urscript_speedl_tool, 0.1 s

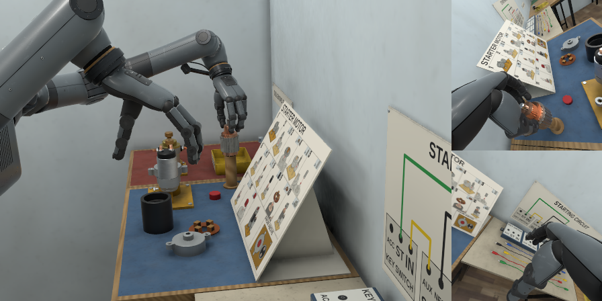R -119 275 869, 0 100 0, 100 0 -6, 96, tips 17 -13 122, 29 106 124, 6 107 125, -18 107 121. L -12 432 1570, -1 100 -2, -52 1 86, 41, tips 17 -18 123, 26 -75 124, 6 -75 124, -13 -40 66. Base. Camera 1461, -1 31 95, 100 5 0

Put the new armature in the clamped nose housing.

speedl(in_tool([0.000, 0.000, 0.000, 0.00, 0.00, 0.00]), a=5) # right
rq_move(0) # right
set_thumb([0.000, 0.000, 0.000]) # right
set_index([0.000, 0.000, 0.000]) # right
set_middle([0.000, 0.000, 0.000]) # right
set_ring([0.000, 0.000, 0.000]) # right
speedl(in_tool([0.000, 0.000, 0.000, 0.00, 0.00, 0.00]), a=5) # left
rq_move(181) # left
set_thumb([0.010, -0.125, -0.020]) # left
set_index([-0.001, 0.063, -0.010]) # left
set_middle([0.000, 0.065, -0.020]) # left
set_ring([0.002, 0.001, -0.013]) # left
set_base([0.000, 0.000, 0.00])
